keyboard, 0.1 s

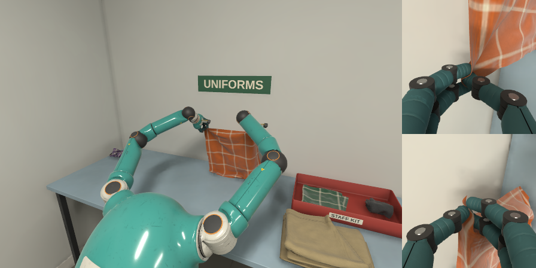R 311 398 1175, 49 57 66, -11 79 -60, 0, tips 0 -7 147, 12 5 147, -12 3 148. L 16 401 1325, 38 57 73, -27 82 -50, 0, tips 0 0 144, 12 -4 147, -12 -2 147. Base. Camera 735, -1 32 95, 100 3 0

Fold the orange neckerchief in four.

R> a6 f9 s8 j1 L> a6 f10 s9 k1 j1
